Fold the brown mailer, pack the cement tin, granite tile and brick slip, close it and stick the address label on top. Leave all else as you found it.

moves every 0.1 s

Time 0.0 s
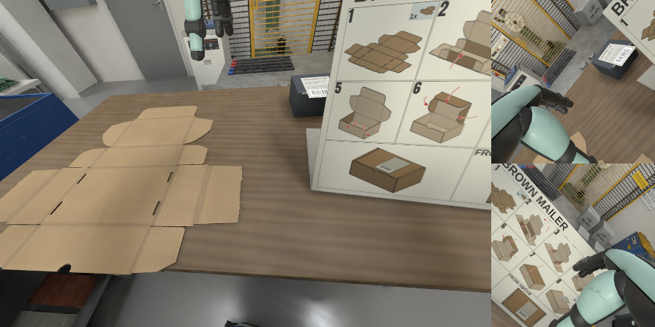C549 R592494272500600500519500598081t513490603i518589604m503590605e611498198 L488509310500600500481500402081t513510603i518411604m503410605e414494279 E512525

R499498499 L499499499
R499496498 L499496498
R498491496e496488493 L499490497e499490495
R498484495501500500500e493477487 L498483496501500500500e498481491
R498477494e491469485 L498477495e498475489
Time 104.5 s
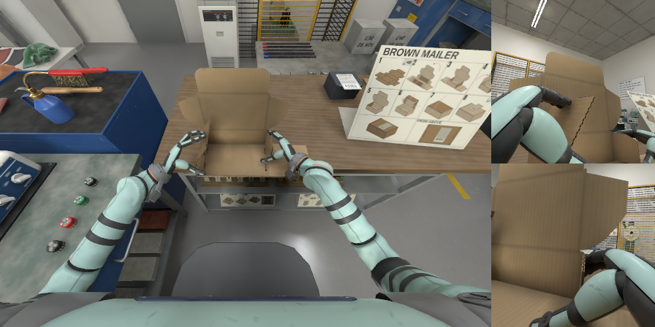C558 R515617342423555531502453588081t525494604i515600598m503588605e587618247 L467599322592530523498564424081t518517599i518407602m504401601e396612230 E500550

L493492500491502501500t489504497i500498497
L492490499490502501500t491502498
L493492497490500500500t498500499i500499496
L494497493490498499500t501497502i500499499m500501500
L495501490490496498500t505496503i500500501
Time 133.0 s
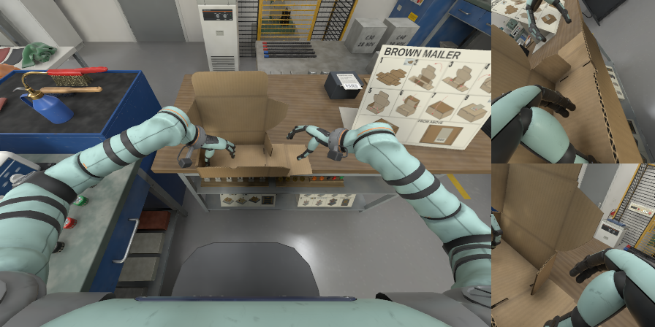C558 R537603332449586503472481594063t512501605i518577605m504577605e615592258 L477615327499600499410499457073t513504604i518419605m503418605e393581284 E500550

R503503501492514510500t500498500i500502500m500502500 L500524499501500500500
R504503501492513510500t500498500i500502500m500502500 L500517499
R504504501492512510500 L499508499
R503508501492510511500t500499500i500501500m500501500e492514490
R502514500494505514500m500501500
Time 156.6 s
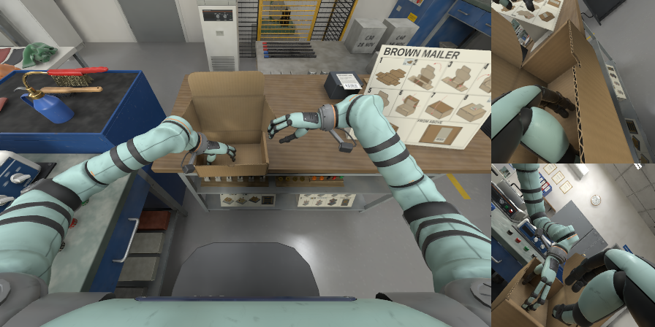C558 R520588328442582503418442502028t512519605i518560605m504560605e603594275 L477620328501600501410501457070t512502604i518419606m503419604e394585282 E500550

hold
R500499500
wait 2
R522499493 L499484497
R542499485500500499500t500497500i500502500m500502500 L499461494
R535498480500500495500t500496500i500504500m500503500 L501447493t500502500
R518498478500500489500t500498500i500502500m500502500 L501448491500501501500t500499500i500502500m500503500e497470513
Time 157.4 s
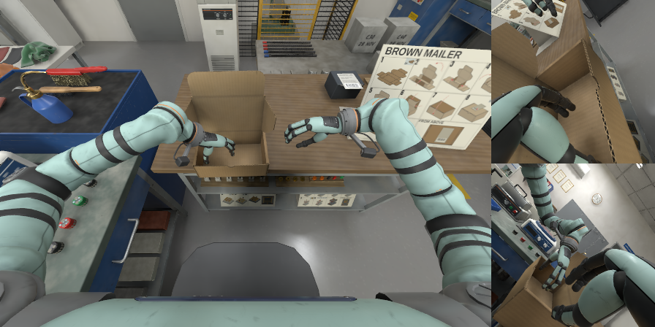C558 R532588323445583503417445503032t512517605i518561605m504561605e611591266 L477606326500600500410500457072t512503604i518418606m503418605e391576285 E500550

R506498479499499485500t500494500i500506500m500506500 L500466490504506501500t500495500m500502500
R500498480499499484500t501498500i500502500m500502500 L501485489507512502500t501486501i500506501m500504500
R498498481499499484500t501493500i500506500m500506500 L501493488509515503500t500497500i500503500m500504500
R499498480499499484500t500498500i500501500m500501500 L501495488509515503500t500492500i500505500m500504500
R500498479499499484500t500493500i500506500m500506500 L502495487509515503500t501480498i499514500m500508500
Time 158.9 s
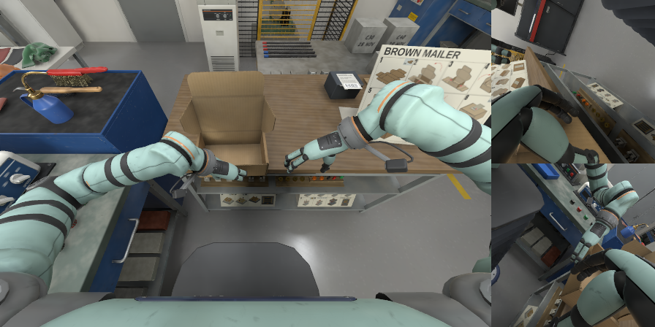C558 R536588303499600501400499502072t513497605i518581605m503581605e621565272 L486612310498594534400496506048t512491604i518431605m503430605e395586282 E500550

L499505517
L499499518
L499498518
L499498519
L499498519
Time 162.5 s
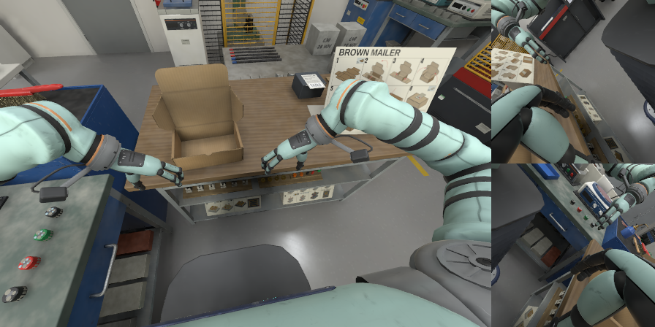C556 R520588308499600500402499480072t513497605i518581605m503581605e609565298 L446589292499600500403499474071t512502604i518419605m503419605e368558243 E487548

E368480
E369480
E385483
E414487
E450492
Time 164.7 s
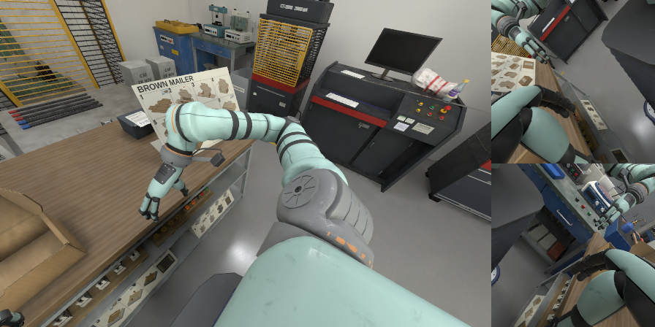C546 R463591301499600500441499419072t513497605i518581605m503581605e536569352 L420592240500600499446499416071t512502604i518419605m503419605e394561150 E445542

B500447500
B500444500
B500440500
B501437500
B501434500
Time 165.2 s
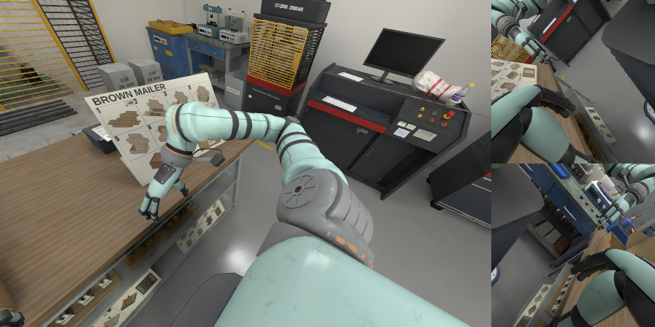C546 R463591301499600500441499419072t513497605i518581605m503581605e535569351 L420592240500600499446499416071t512502604i518419605m503419605e393561149 E445542

B500432500
B500430500
R502498500 B500429500
B500429500
B500428500
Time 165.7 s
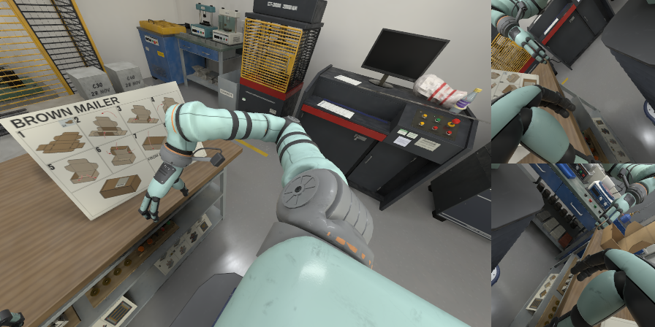C546 R463591301499600500441499419072t513497605i518581605m503581605e534568350 L420592240500600499446499416071t512502604i518419605m503419605e392561148 E445542

B500428500
B500428500
B500429500
B501430500
B501431500
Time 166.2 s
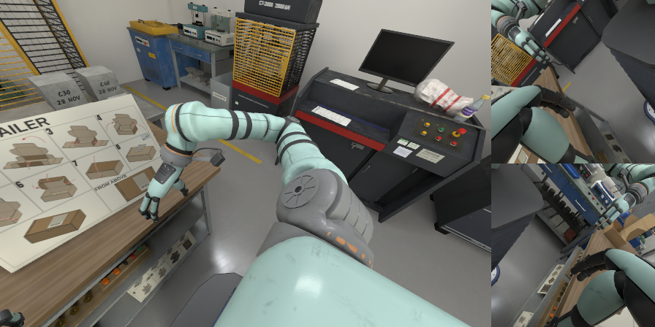C546 R463591301499600500441499419072t513497605i518581605m503581605e534569350 L420592240500600499446499416071t512502604i518419605m503419605e392561148 E445542

B500433501
B500436501
B500439500
B500442500
B500445500
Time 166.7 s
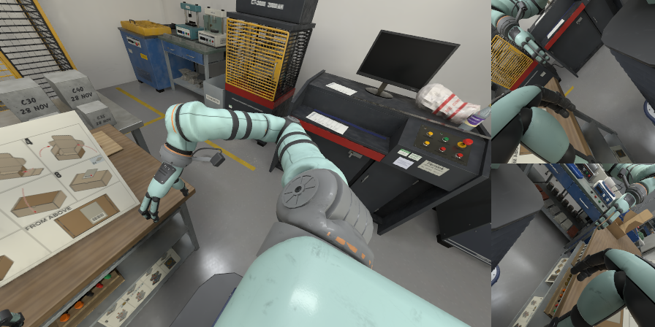C546 R463591301499600500441499419072t513497605i518581605m503581605e535568351 L420592240500600499446499416071t512502604i518419605m503419605e393561148 E445542

B500449500
B500454500
B500458500
B500463500
B500468500
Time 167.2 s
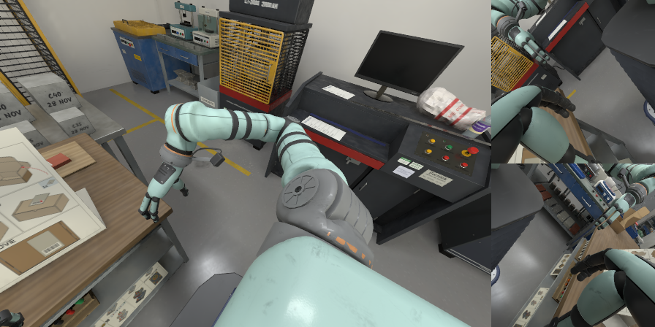C546 R463591301499600499441499419072t513497605i518581605m503581605e535568351 L420592239500600499446499416071t512502604i518419605m503419605e393561149 E445542

B500473500
B500478500
B500483500
B500489500
B500494500
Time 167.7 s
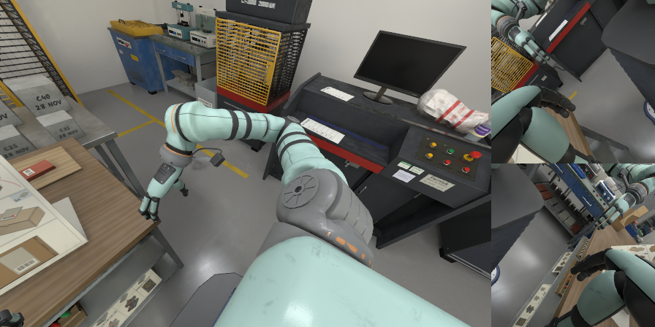C546 R463591301499600499441499419072t513497605i518581605m503581605e536568352 L420592239499600499446499416071t512502604i518419605m503419605e394561150 E445542

B500497501
B500495505
B501491511
B501486517
B501480522
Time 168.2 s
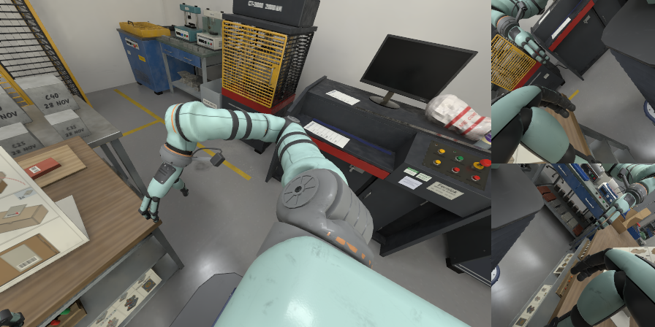C546 R463591301499600500441499419072t513497605i518581605m503581605e538569353 L420592240500600499446499416071t512502604i518419605m503419605e394561152 E445542

B502475527
B502470532
B503466537
B503462542
B504458547
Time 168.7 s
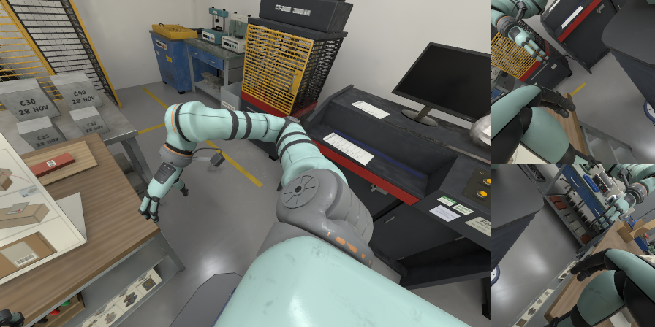C546 R463591301499600500441499419072t513497605i518581605m503581605e538569351 L420592240500600499446499416071t512502604i518419605m503419605e393561152 E445542

B504453551
B505449555
B505446559
B506443562
B506440566
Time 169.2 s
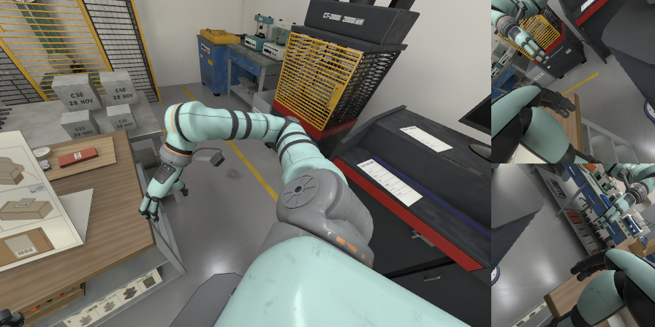C546 R463591301499600500441499419072t513497605i518581605m503581605e538569350 L420592240500600499446499416071t512502604i518419605m503419605e391561152 E445542

B507437569
B507435572
B507433574
B508431575
B508429577
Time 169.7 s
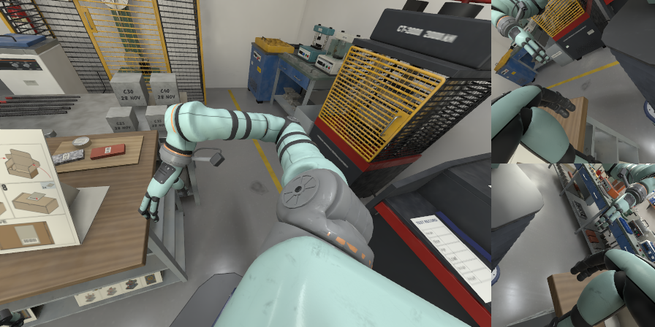C546 R463591301499600500441499419072t513497605i518581605m503581605e538569350 L419592240500600499446499416071t512502604i518419605m503419605e390561152 E445542

B508429578
B508428579
B509427580
B509427580
B508428579
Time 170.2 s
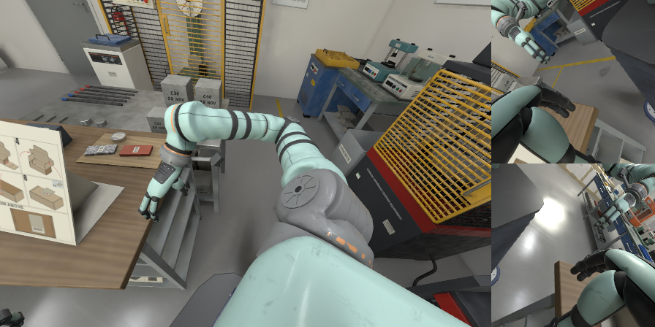C546 R463591301499600500441499419072t513497605i518581605m503581605e538569349 L419592240500600499446499416071t512502604i518419605m503419605e390561152 E445542

B508428579
B508429578
B508431576
B508433574
B508434572
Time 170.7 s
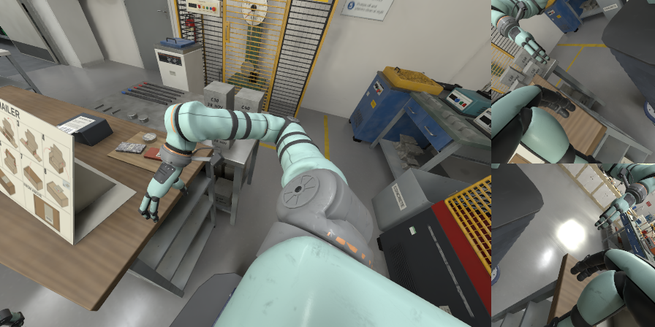C546 R463591301499600500441499419072t513497605i518581605m503581605e538569350 L419592240500600499446499416071t512502604i518419605m503419605e390561151 E445542

B507436569
B506439567
B506442564
B506445560
B505448556
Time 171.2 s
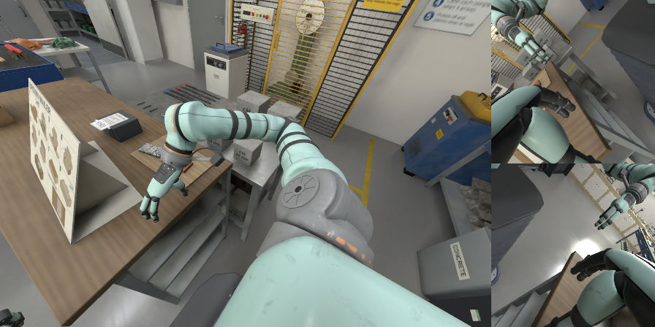C546 R463591301499600500441499419072t513497605i518581605m503581605e537569350 L419592240500600499446499416071t512502604i518419605m503419605e391561151 E445542

B504452552
B504456548
B504461544
B503465539
B502469534
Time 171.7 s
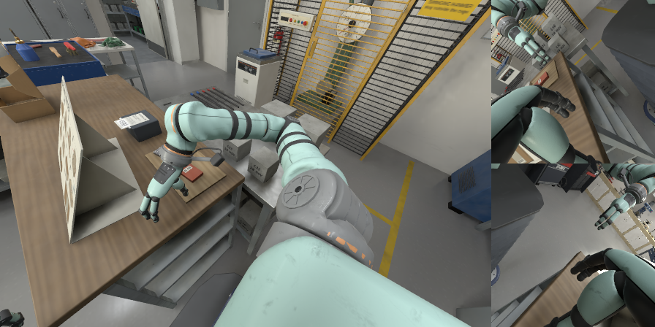C546 R463591301499600499441499419072t513497605i518581605m503581605e537568351 L420592240500600499446499416071t512502604i518419605m503419605e393561151 E445542

B502473529
B502478524
B501483519
B500488513
B500493507
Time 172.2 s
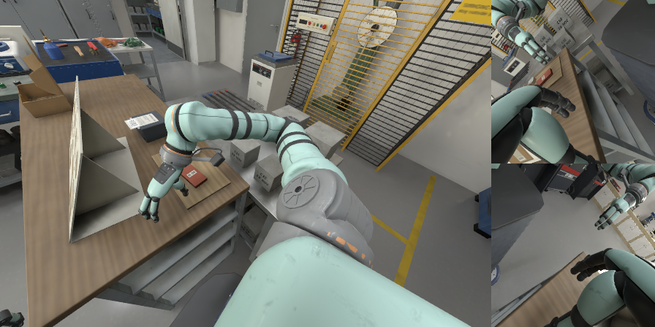C546 R463591301499600499441499419072t513497605i518581605m503581605e537568352 L420592239500600499446499416071t512502604i518419605m503419605e394561150 E445542

hold
hold
hold
hold
hold
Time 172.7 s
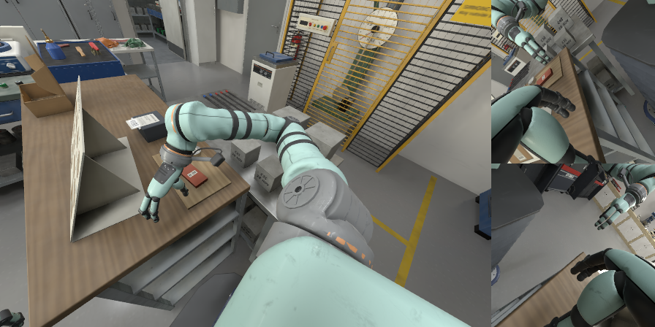C546 R463591301499600500441499419072t513497605i518581605m503581605e537569354 L420592240500600499446499416071t512502604i518419605m503419605e395561151 E445542

R499501523500508500500
R496504546500516500500
R496505553500518500500
R496504553500518500500
R495504553501518500500
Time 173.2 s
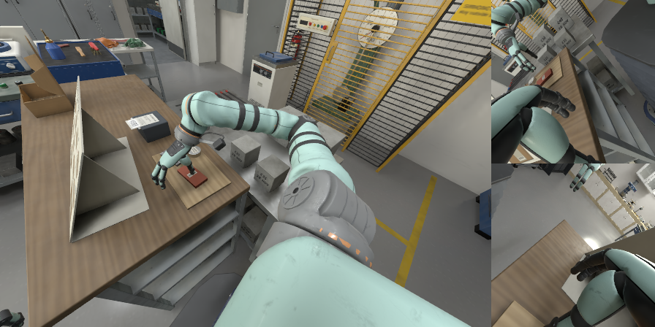C546 R460594326499600499420499440072t513497605i518582605m503582605e547566352 L420592240500600499446499416071t512502604i518419605m503419605e395561151 E445542

R495505554501518500500
R494505554501519500500e504504498
R495504553501519500500
R495504553501519500500
R495505553501519500500
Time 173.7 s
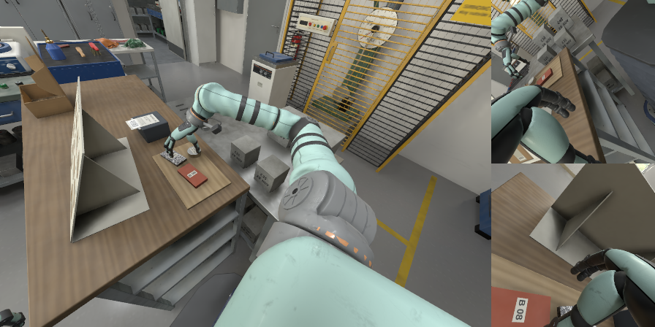C546 R457598356500600499404499471072t513497605i518582605m503582605e549567352 L420592240500600499446499416071t512502604i518419605m503419605e395561151 E445542

R495504553501518500500
R495504552501518500500
R495506550501518500500
R497510544502517500500
R502526522502510500500
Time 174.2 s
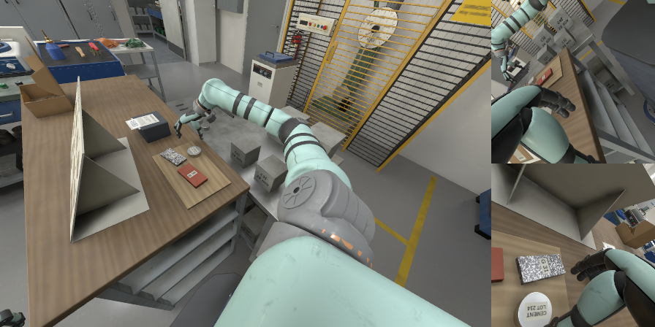C546 R454603382500600499400500502072t513497605i518582605m503582605e543568353 L420592240500600499446499416071t512502604i518419605m503419605e395561151 E445542

R507539499
R507527493501501500500
hold
hold
hold
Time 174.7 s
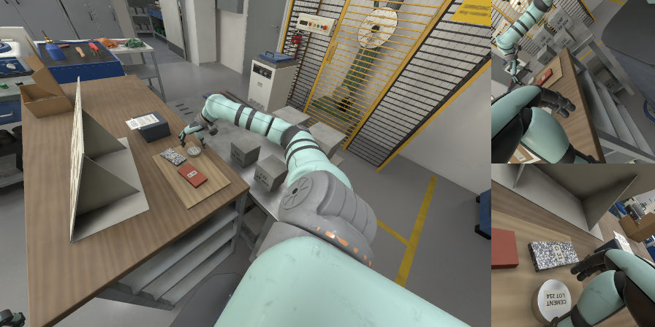C546 R456613381500600500400500503072t513497605i518582605m503582605e545573351 L420592240500600499446499416071t512502604i518419605m503419605e395561151 E445542

R500499499
hold
R500499500
hold
hold
hold
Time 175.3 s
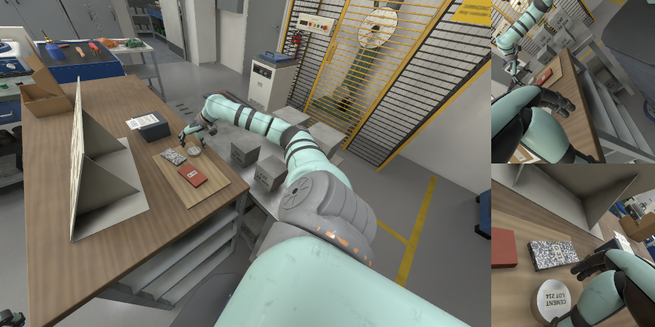C546 R456613381500600500400500503072t513497605i518582605m503582605e545574351 L420592240500600499446499416071t512502604i518419605m503419605e395561151 E445542

R500501499500494500500i500499500m500499500
R500504500500487500500t500507501i500495501m500497500
R499506501500485501500t500501500i500498500m500499500
R499506501500486501500t500507501i500495501m500497500
R500507500500490500500t500497499i500503499m500501500
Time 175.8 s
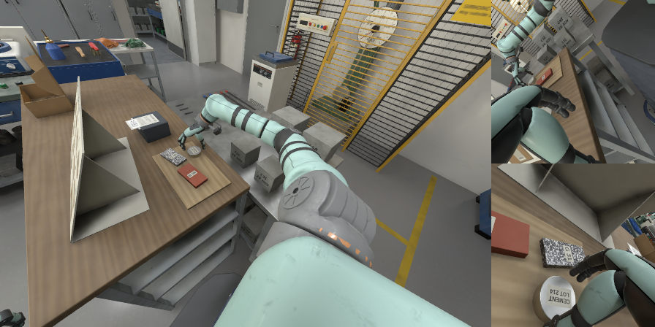C546 R455617382499600499402499481064t513502606i518577606m504579605e541577351 L420592240500600499446499416071t512502604i518419605m503419605e395561151 E445542

R500509500500494500500
R501511499t500496499m500502500
R501510499i500501500
R501506499
hold
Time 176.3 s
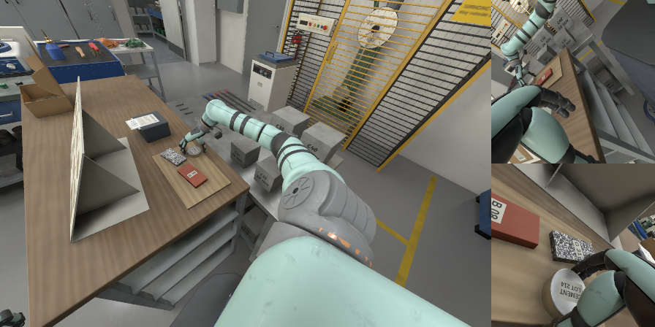C546 R455622382499600499403499477070t513498605i518581605m504581605e539579350 L420592240500600499446499416071t512502604i518419605m503419605e395561151 E445542

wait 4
R501497499
hold
hold
hold
Rt500505500i500495500m500495500
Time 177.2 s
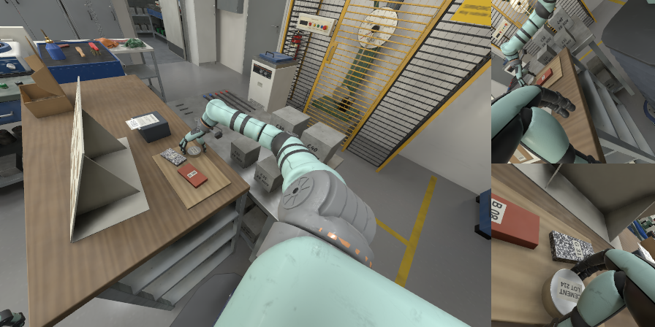C546 R456622382499600499403499477070t513498605i518581605m504581605e539579350 L420592240500600499446499416071t512502604i518419605m503419605e395561151 E445542

hold
Ri500495500m500495500
Rt500504500i500495500m500495500
Rt500504500i500495500m500495500
Rt500504500i500495500m500495500
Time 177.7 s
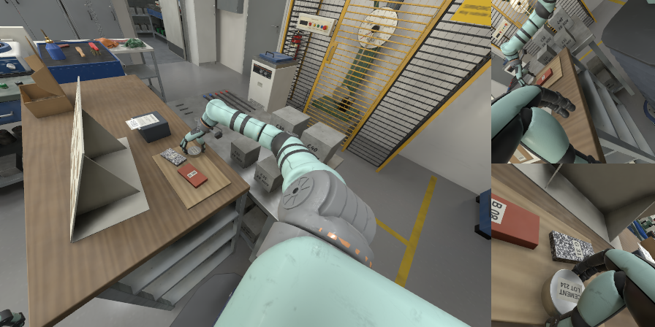C546 R456622382499600499403499477054t513505605i518572605m504572605e539579350 L420592240500600499446499416071t512502604i518419605m503419605e395561151 E445542

Rt500504500i500495500m500495500
Rt500504500i500499500m500495500
Rt500499500m500495500
Rt500504500i500497500m500499500
Rt501515499i499490499m500496499
Rt501526496i499484498m500493498
R500491499t502529495i499482498m500491498
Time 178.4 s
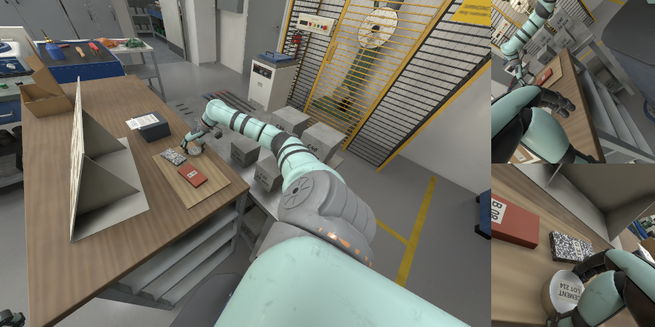C546 R456622382500600499403499477048t513508605i518569605m503568605e539579350 L420592240500600499446499416071t512502604i518419605m503419605e395561151 E445542

R500478499t502529494i500481497m500490498
R499473498501498500500i500480497
R497476496500494500500
R493484493500490500500
R490492491500485500500
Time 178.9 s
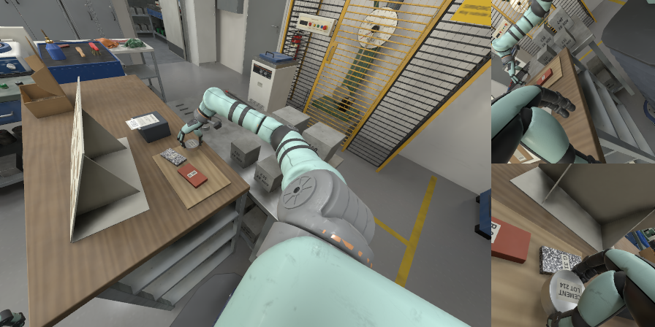C546 R454612380500600500405500469047t513508605i518569605m503568605e536575352 L420592240500600499446499416071t512502604i518419605m503419605e395561151 E445542

R489497490500483500500
R488498489500483500500
R488497489500482500500
R488497489500482500500
R489497489500483500500
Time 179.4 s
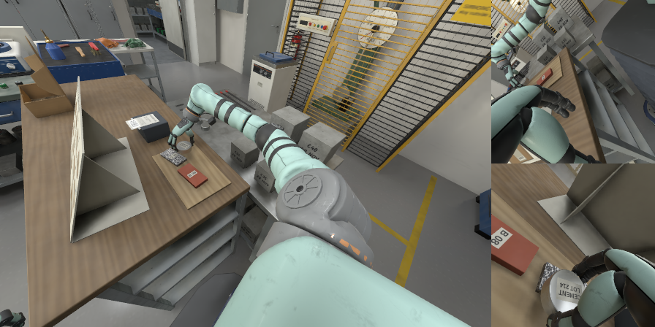C546 R447611375500600499421499439047t513508605i518569605m503568605e524574351 L420592240500600499446499416071t512502604i518419605m503419605e395561151 E445542

R489498489501483500500
R488498490501482500500
R488498489500482500500
R491497491500487500500
R497498495500494500500
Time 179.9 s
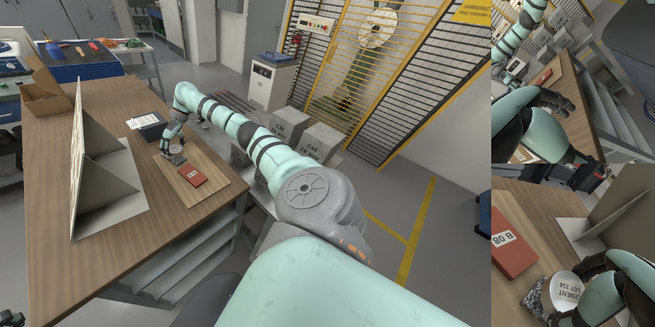C546 R441611370500600499444499417047t513508605i518569605m503568605e511572350 L420592240500600499446499416071t512502604i518419605m503419605e395561151 E445542

hold
hold
hold
hold
R501509499
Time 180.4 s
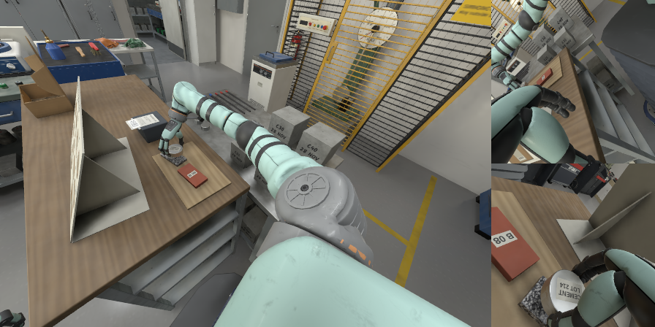C546 R441611370499600499445499417047t513508605i518569605m503568605e510572349 L420592240500600499446499416071t512502604i518419605m503419605e395561151 E445542

R501518499
R501517499
R501511499t501522497i499485498m501492499
R501505499t500507500i500495500m500497500
Rt500499500i500501500m500501500
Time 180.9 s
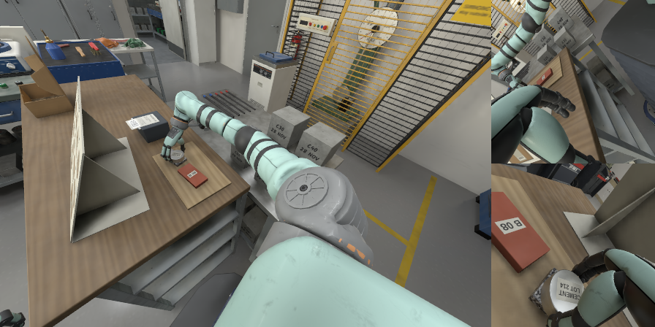C546 R441619370499600499445499417048t513508605i518570605m504568605e510576348 L420592240500600499446499416071t512502604i518419605m503419605e395561151 E445542

Rt500499500i500501500
Rt500499500i500502500m500502500
Rt500499500i500502500m500502500
Rt500495500i500506500m500506500
Rt500493500i500508500m500509500
Rt500495500i500505500m500507500
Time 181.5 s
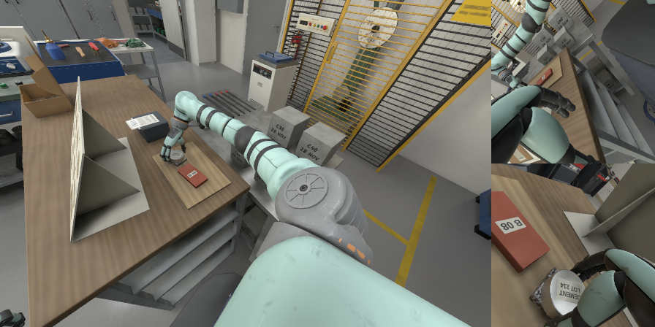C546 R441619370499600499445499417064t512500605i518578606m503576606e510576348 L420592240500600499446499416071t512502604i518419605m503419605e395561151 E445542

hold
Ri499500500
hold
Rt500501500
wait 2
R495498503
R489499507
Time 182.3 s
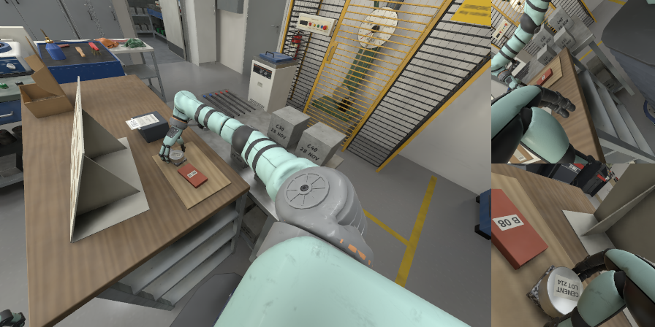C546 R439619371499600499445499417066t512500605i517579606m503578605e507575348 L420592240500600499446499416071t512502604i518419605m503419605e395561151 E445542

R488500507
R490501505
R495503502
R500505500
R502503499501500500500
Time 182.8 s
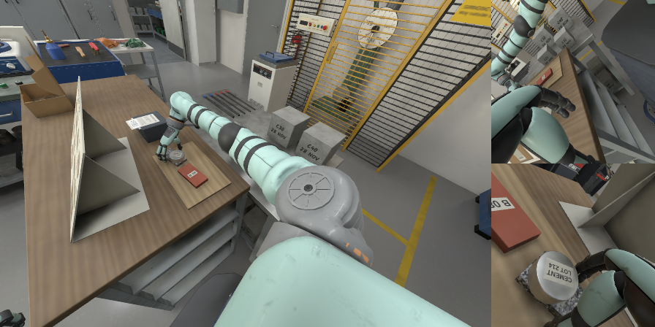C546 R435622373500600499445499417066t512500605i517579606m503578605e498572345 L420592240500600499446499416071t512502604i518419605m503419605e395561151 E445542

hold
hold
hold
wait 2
R502498498
hold
